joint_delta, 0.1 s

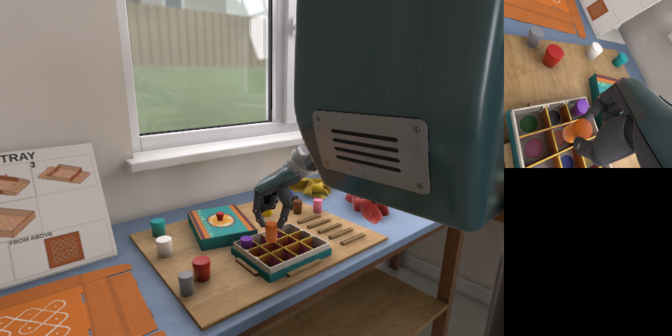R joints 36 62 -62 126 48 -50 18, 416 -108 101, 1 1 -100, 71 71 1, 13, tips 15 27 124, 15 65 125, 6 45 63, -10 43 56, -22 42 51. Torso joints 703. Base. Camera -124 330 422, 78 -56 -26, -58 -81 -1

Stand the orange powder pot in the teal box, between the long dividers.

R497498498495497504498487t501509498i501492498m500500500r500500500l500500500 B500500500
